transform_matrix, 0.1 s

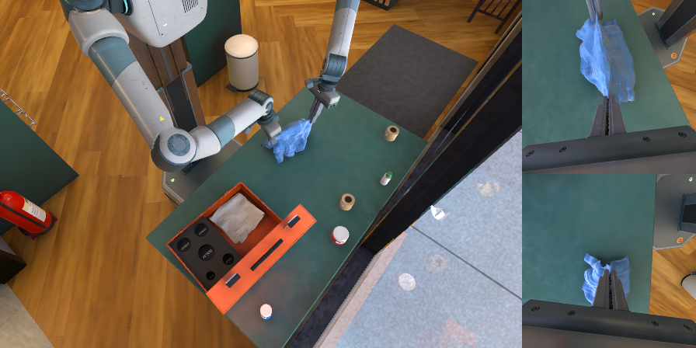R 472 48 79, 6 21 -98, -96 29 0, 3. L 530 233 83, -6 -21 -98, -95 30 0, 2. Base. Camera 920 -534 1103, -33 37 -87, 76 65 -1
right matrix: -0.278 -0.959 0.061 0.472 -0.936 0.285 0.208 0.048 -0.217 0.001 -0.976 0.079; gripper: 0.003
left matrix: -0.294 -0.954 -0.064 0.530 -0.930 0.301 -0.211 0.233 0.221 -0.002 -0.975 0.083; gripper: 0.002
base: 0.000 0.000 0.000

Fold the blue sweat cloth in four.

right matrix: -0.455 -0.887 0.077 0.432 -0.865 0.460 0.199 0.063 -0.212 0.024 -0.977 0.121; gripper: 0.000
left matrix: -0.464 -0.878 -0.121 0.522 -0.859 0.479 -0.183 0.232 0.218 0.019 -0.976 0.122; gripper: 0.000
